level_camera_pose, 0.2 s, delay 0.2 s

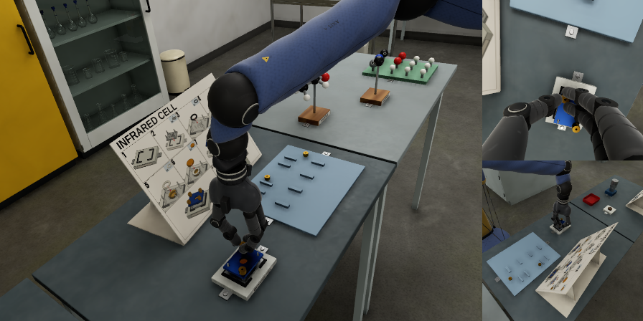R -64 629 600, -1 100 0, 91 1 -41, 0, tips 0 -12 176, 15 9 178, -15 12 178. Camera 684, -6 57 82, 100 10 0
R484657400499600500591501459000t500500500i500500500m500500500

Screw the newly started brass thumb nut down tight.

R485657401500600500532500405000t500504498i500499499m500494498
